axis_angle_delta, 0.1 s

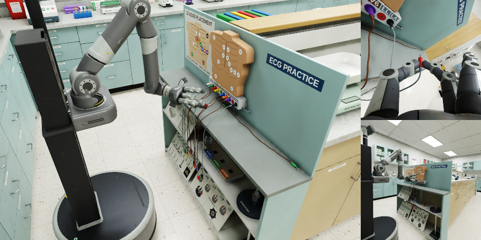R 556 -179 910, 62 -76 -17, -42 -50 76, 5, tips 0 -16 175, 30 108 170, 0 12 178, -30 95 176. Base. Camera 5 -1159 1580, 33 76 -56, 91 -42 -2

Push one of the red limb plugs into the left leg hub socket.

position: 1.0 1.1 -1.4; rotation: -0.25 0.42 0.87 9.2; gripper: 0.0; thumb: 0.0 2.8 -1.4; index: 0.0 0.0 0.0; middle: 0.0 -4.1 -2.6; ring: 0.0 0.0 0.0
